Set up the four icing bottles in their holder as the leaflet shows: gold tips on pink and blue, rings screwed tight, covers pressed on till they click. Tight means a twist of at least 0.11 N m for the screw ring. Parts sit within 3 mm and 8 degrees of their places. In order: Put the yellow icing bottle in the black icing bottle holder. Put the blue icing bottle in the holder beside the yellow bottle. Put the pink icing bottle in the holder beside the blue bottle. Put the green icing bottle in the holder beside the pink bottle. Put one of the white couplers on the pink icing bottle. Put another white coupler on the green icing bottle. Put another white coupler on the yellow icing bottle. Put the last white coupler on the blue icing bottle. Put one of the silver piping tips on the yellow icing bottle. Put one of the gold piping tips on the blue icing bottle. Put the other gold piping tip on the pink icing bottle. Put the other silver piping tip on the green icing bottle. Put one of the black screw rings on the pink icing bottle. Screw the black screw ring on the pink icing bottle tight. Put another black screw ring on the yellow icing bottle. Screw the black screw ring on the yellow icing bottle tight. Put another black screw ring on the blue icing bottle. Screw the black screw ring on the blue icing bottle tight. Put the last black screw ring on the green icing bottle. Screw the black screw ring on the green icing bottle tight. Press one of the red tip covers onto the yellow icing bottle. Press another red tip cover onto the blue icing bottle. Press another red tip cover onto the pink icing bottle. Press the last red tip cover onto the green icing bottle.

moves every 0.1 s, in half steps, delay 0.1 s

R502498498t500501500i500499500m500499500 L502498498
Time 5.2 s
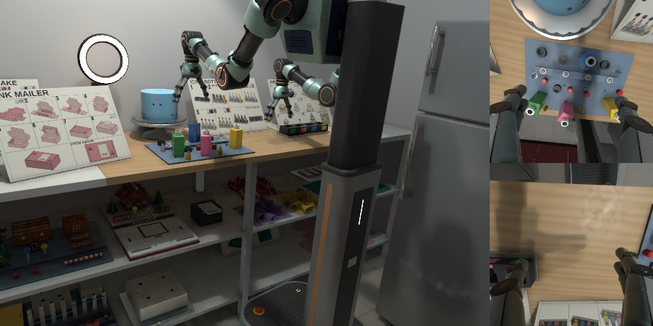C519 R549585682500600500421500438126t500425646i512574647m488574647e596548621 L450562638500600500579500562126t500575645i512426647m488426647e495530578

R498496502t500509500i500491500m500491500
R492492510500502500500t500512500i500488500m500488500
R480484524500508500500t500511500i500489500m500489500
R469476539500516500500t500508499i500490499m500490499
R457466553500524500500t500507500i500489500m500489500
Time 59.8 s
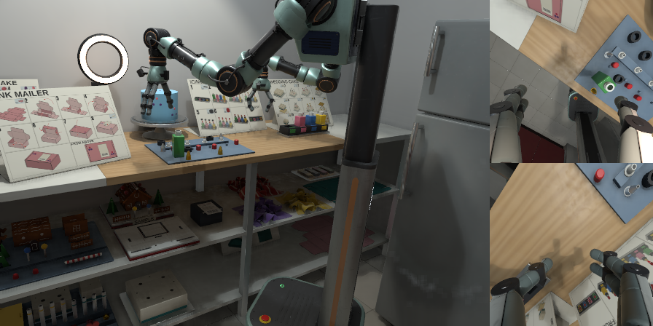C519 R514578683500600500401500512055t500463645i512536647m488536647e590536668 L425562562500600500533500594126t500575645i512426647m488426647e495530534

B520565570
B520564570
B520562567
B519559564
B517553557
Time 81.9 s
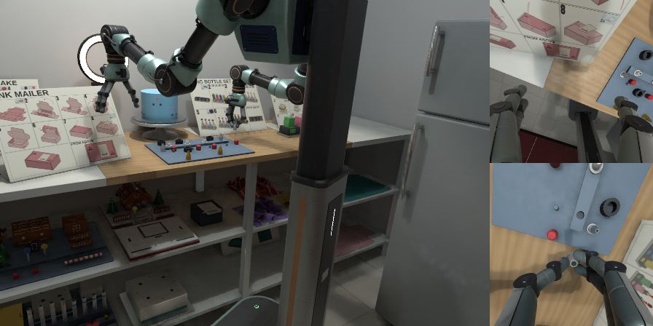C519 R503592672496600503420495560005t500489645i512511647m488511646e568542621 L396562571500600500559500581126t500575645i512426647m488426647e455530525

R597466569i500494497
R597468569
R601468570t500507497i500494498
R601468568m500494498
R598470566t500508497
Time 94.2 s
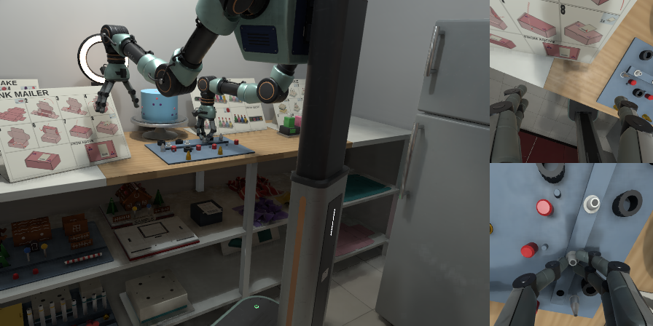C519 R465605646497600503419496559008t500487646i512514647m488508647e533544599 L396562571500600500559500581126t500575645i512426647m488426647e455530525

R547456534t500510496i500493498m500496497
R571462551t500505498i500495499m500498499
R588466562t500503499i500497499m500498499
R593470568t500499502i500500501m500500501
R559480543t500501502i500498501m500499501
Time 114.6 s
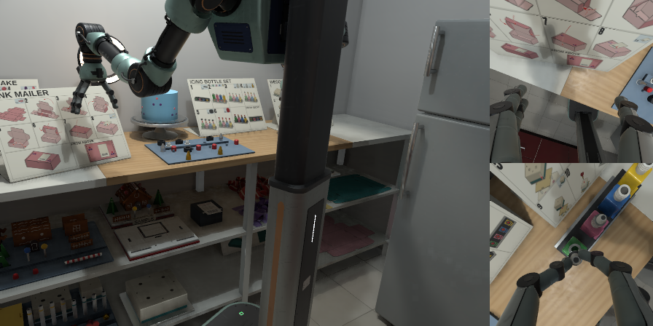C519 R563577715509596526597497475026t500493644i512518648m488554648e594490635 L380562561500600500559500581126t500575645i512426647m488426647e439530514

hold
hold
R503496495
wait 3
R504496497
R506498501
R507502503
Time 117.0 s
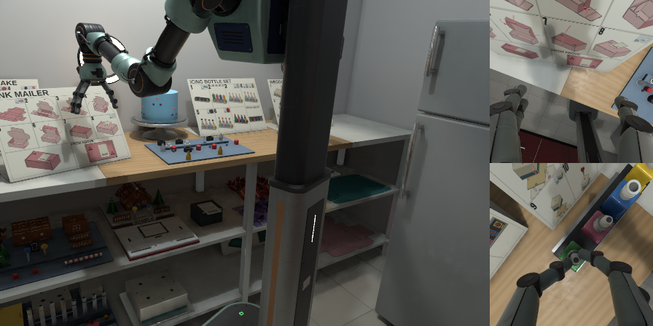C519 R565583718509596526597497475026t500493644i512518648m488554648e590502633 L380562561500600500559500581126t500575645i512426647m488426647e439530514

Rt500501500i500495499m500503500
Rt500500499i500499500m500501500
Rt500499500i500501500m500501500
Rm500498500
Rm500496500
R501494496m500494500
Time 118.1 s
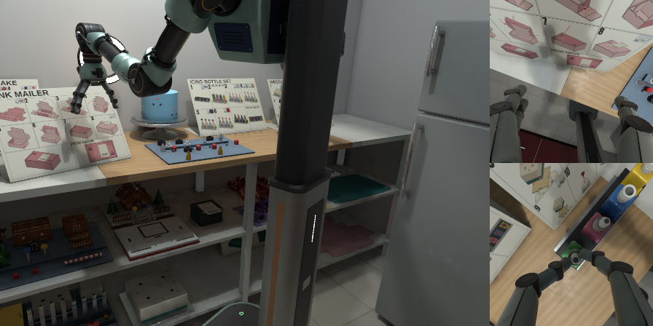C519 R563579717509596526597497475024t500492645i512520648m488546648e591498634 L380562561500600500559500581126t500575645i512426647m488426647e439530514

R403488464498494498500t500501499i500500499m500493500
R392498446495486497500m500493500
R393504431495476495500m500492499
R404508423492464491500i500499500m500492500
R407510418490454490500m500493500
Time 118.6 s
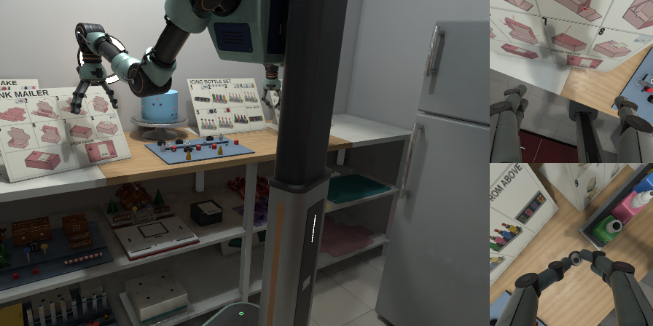C519 R538577706509596525599494486019t500492644i512521648m488536647e585509632 L380562561500600500559500581126t500575645i512426647m488426647e439530514

R409512420490448492500m500493500
R405514419488446492500m500493499
R405516423488446492500i500498500m500493499
R404516425490446492500m500492499
R406514425490446492500m500493500
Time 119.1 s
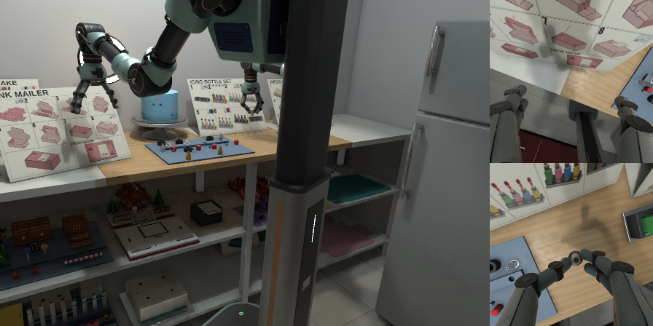C519 R512581685507598519593487534014t500492644i512520648m488526646e570528624 L380562561500600500559500581126t500575645i512426647m488426647e439530514

R405514421491446494500
R407514420491446496500
R409514422491446496500t500500501
R405516421491444496500
R405518421493444497500
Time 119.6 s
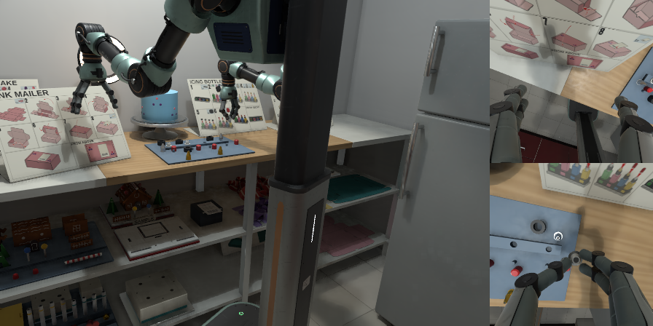C519 R487586665504599513564487576011t500492644i512520648m488519646e547542609 L380562561500600500559500581126t500575645i512426647m488426647e439530514

R407518422493446497500
R405520421493444497500t500501499i500499499
R410518426494446499500
R413520427494448501500
R427524437496454501500
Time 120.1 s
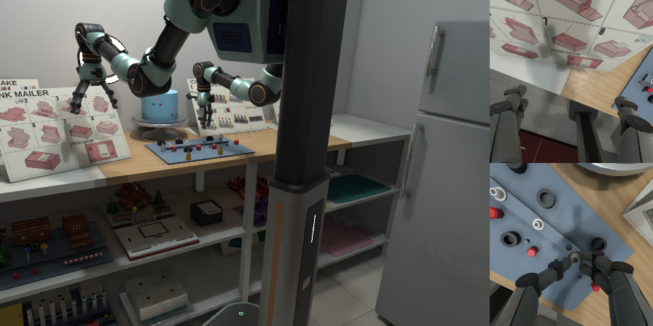C519 R461591644502600508518492598010t500492645i512520648m488519646e524545592 L379562560500600500559500581126t500575645i512426647m488426647e439530514

R444526452496462501500
R468526472496474501500
R485522487498486500500i500499500
R497514496500492500500
R502506500500496502500
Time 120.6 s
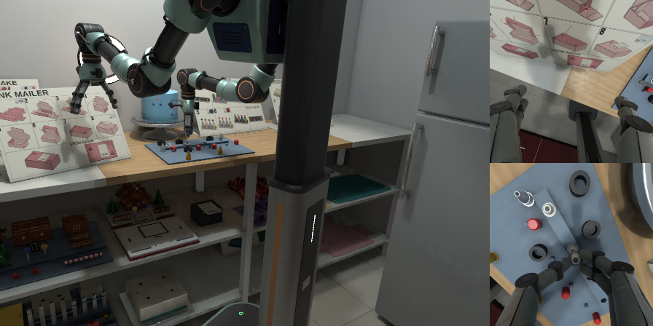C519 R447598633500600505487495599010t500492644i512520648m488519646e514543585 L379562560500600500559500581126t500575645i512426647m488426647e439530514

hold
hold
hold
hold
hold
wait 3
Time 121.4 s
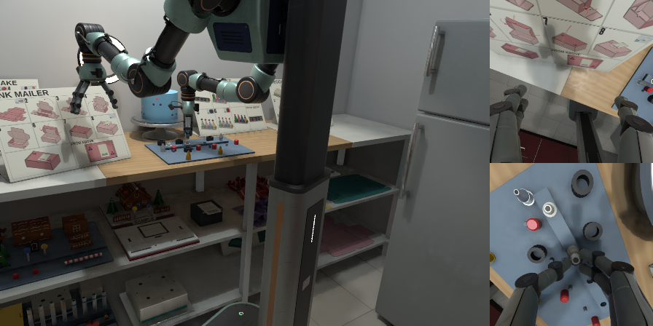C519 R447599633499600505486495599011t500492644i512520648m488519646e514543585 L380562560500600500559500581126t500575645i512426647m488426647e439530514

R502500500
R502500502i500498501
R502500502
hold
hold
Ri500499499
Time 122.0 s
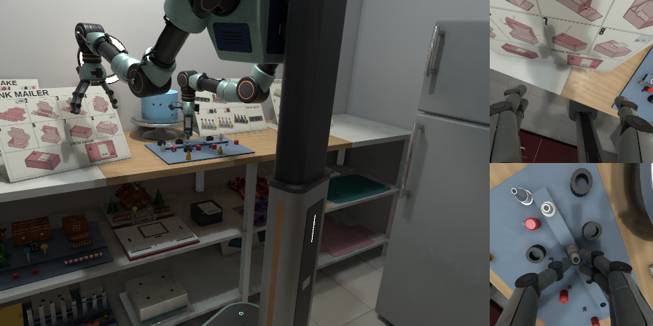C519 R447600634499600505486495599010t500492644i512520649m488519646e514543586 L380562560500600500559500581126t500575645i512426647m488426647e439530514

hold
hold
Ri500499499
hold
hold
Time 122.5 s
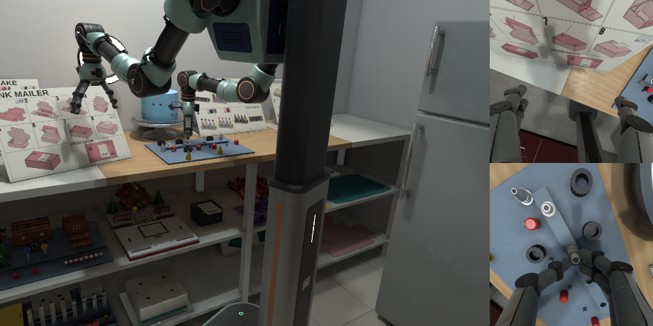C519 R447600634499600505486495599010t500492644i512520648m488519646e514543586 L380562560500600500559500581126t500575645i512426647m488426647e439530514

Rt500501499
hold
hold
hold
Rt500501500
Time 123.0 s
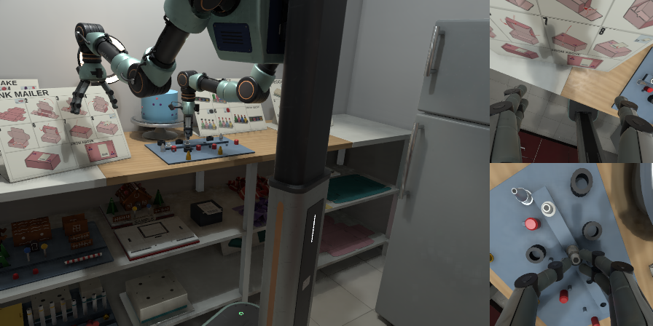C519 R447600634499600505486495599010t500492644i512520648m488519646e514543586 L380562560500600500559500581126t500575645i512426647m488426647e439530514

hold
hold
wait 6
Rt500501500
hold
hold
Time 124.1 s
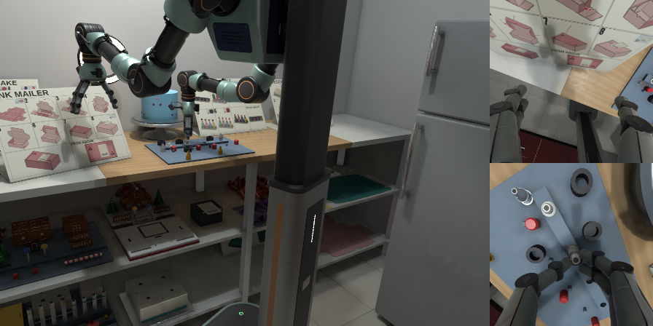C519 R447600634499600505486495599010t500492644i512520648m488519646e514543586 L380562560500600500559500581126t500575645i512426647m488426647e439530514

hold
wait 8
Rt500500499
hold
hold
hold
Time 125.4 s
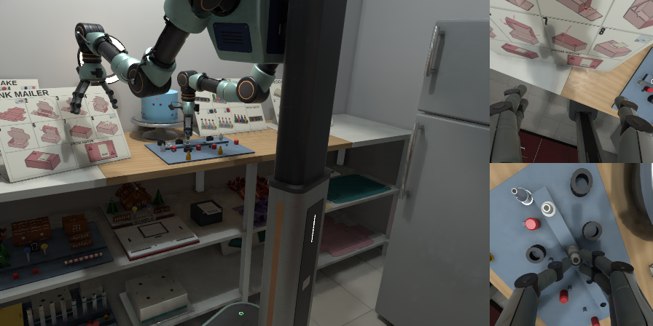C519 R447600634499600505486495599011t500492644i512520648m488519646e514543586 L380562560500600500559500581126t500575645i512426647m488426647e439530514

Rt500501501
Ri500499500
hold
hold
hold
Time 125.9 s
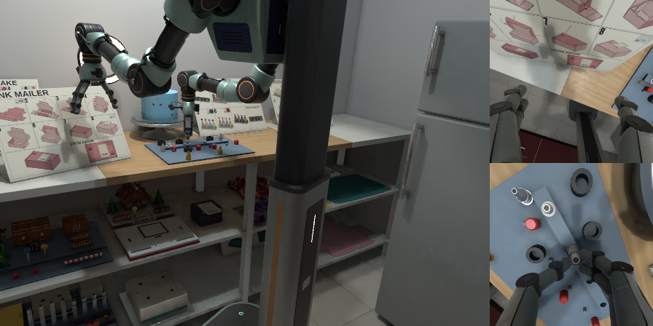C519 R447600634499600505486495599010t500492645i512520648m488519646e514543586 L380562560500600500559500581126t500575645i512426647m488426647e439530514

Rt500501499
hold
hold
hold
hold
hold
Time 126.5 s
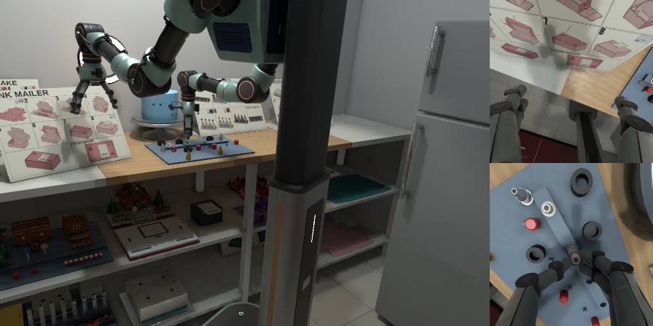C519 R447600634499600505486495599010t500492644i512520648m488519646e514543586 L380562560500600500559500581126t500575645i512426647m488426647e439530514

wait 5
Rt500500499
hold
Ri500498499
hold
Rt500501500
Ri500499500
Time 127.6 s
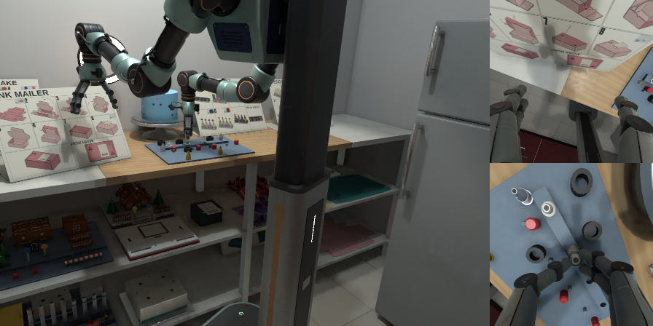C519 R447600634499600505486495599010t500491644i512519648m488519646e514543586 L380562560500600500559500581126t500575645i512426647m488426647e439530514

hold
hold
hold
hold
Rt500502500
hold
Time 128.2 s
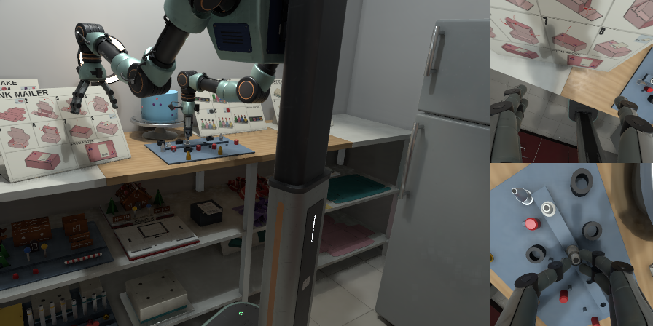C519 R447600634499600505486495599010t500492644i512520648m488519646e514543586 L380562560500600500559500581126t500575645i512426647m488426647e439530514

hold
hold
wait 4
Rt500500499
hold
hold
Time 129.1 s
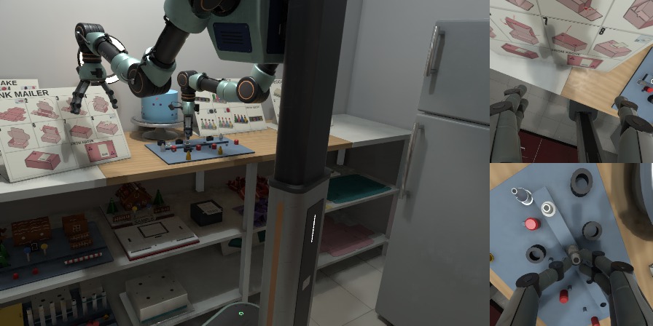C519 R447600634499600505486495599010t500492644i512520648m488519646e514543586 L380562560500600500559500581126t500575645i512426647m488426647e439530514

hold
Rt500501500
hold
hold
hold
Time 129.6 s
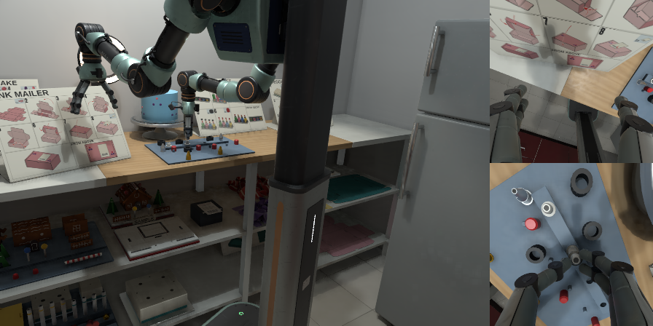C519 R447600634499600505486495599010t500492644i512520648m488519646e514543586 L380562560500600500559500581126t500575645i512426647m488426647e439530514

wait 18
Ri500498500
hold
hold
Ri500498499
hold
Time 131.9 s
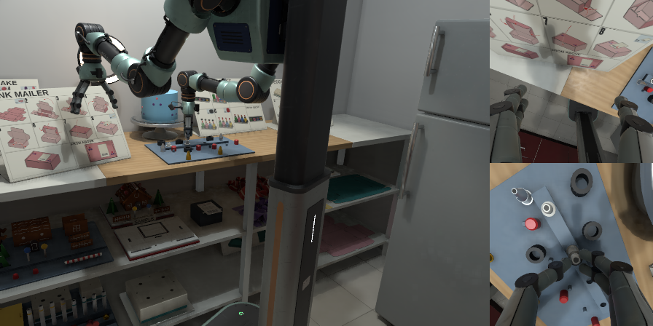C519 R447600634499600505486495599010t500492644i512520648m488519646e514543586 L380562560500600500559500581126t500575645i512426647m488426647e439530514

hold
Rt500502500
hold
hold
hold
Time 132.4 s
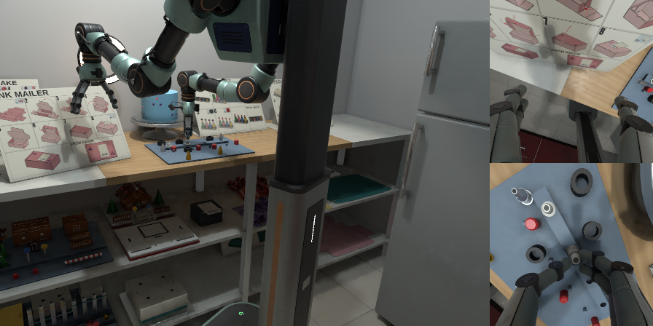C519 R447600634499600505486495599010t500492644i512520648m488519646e514543586 L380562560500600500559500581126t500575645i512426647m488426647e439530514

hold
hold
Rt500501499
hold
Rt500500499
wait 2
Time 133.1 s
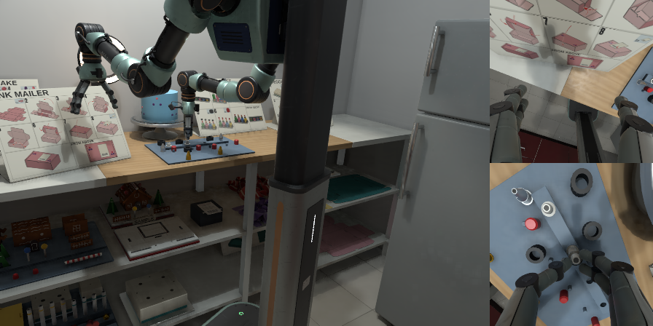C519 R447600634499600505486495599010t500492644i512520648m488519646e514543586 L380562560500600500559500581126t500575645i512426647m488426647e439530514

hold
hold
hold
Rt500501500i500499500
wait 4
Rt500503500i500496500
Rt500505499i500493498
Rt500505500
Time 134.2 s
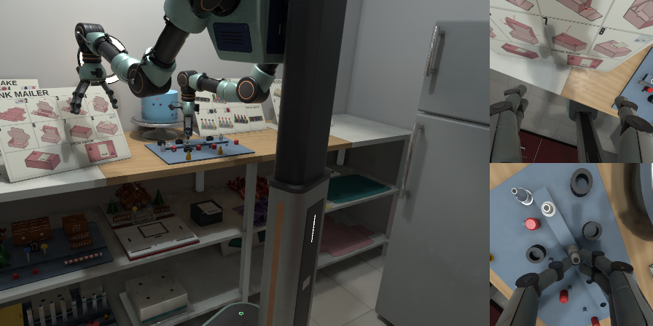C519 R447600634499600505486495599009t500493644i512520648m488519646e514543586 L380562560500600500559500581126t500575645i512426647m488426647e439530514

Rt500505499
hold
Rt500505498
Rt500504497
hold
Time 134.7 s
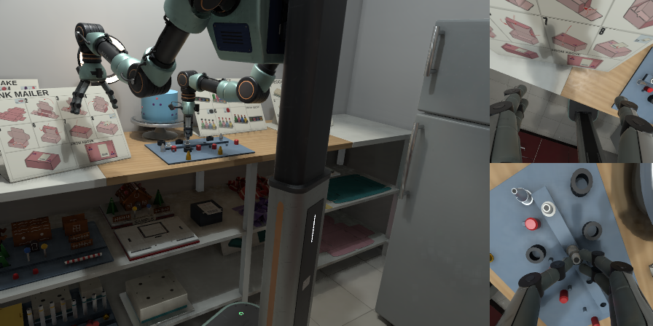C519 R447600634499600505486495599008t500494645i512520648m488519646e514543586 L380562560500600500559500581126t500575645i512426647m488426647e439530514

hold
hold
hold
R502484498
R504470499
